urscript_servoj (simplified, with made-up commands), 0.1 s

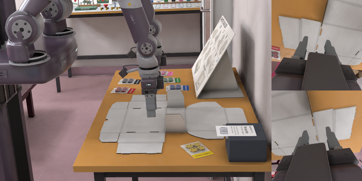R joints -7 38 26 97 4 17 3, 441 -135 92, 3 3 -100, 0 -100 -3, 52. L joints -9 38 28 95 3 18 7, 441 122 93, 2 -2 -100, 1 -100 2, 51. Torso joints 777. Base. Camera 550 -1542 652, -11 94 -33, 99 9 -5
right: servoj([-0.1276, 0.6691, 0.4578, 1.6913, 0.0762, 0.2924, 0.0564])
right: rq_move(114)
left: servoj([-0.1646, 0.6560, 0.4847, 1.6591, 0.0482, 0.3159, 0.1287])
left: rq_move(117)
set_torso([0.777])
set_base([0.000, 0.000, 0.0000])

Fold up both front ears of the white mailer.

right: servoj([-0.1002, 0.5681, 0.5665, 1.8740, 0.0394, 0.0904, 0.0538])
left: servoj([-0.1490, 0.5408, 0.6031, 1.8455, -0.0467, 0.1131, 0.2007])
set_base([0.000, 0.000, -0.0002])
